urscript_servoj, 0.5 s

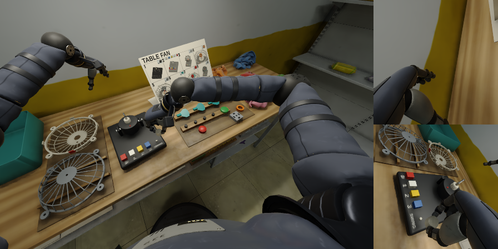R joints 87 30 -88 114 77 -57 19, 445 33 101, 0 -1 -100, 38 93 -1, 9, tips 16 30 124, 16 64 125, 7 44 63, -10 43 56, -22 42 51. L joints 88 35 -73 61 63 -66 -4, 751 288 175, 14 31 -94, -91 42 0, 96, tips 15 12 123, 21 -106 124, 4 -106 125, -13 -107 122, -28 -104 102. Torso joints 601. Camera 125 -16 508, 62 -13 -77, -21 -98 0
servoj([1.5195, 0.5279, -1.5297, 1.9882, 1.3385, -0.9895, 0.3308]) # right
rq_move(231) # right
set_thumb([0.016, 0.030, 0.124]) # right
set_index([0.016, 0.064, 0.125]) # right
set_middle([0.007, 0.044, 0.063]) # right
set_ring([-0.010, 0.043, 0.056]) # right
set_little([-0.022, 0.042, 0.051]) # right
servoj([1.5332, 0.6022, -1.2722, 1.0708, 1.0924, -1.1451, -0.0670]) # left
rq_move(0) # left
set_thumb([0.015, 0.012, 0.123]) # left
set_index([0.021, -0.106, 0.124]) # left
set_middle([0.004, -0.106, 0.125]) # left
set_ring([-0.013, -0.107, 0.122]) # left
set_little([-0.028, -0.104, 0.102]) # left
set_torso([0.601])

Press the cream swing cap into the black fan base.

servoj([1.4980, 0.4692, -1.5440, 1.9637, 1.2824, -0.9804, 0.3774]) # right
rq_move(255) # right
set_thumb([0.019, 0.054, 0.116]) # right
set_index([0.019, 0.042, 0.117]) # right
set_little([-0.021, 0.041, 0.051]) # right
servoj([1.5340, 0.6021, -1.2714, 1.0692, 1.0937, -1.1458, -0.0684]) # left
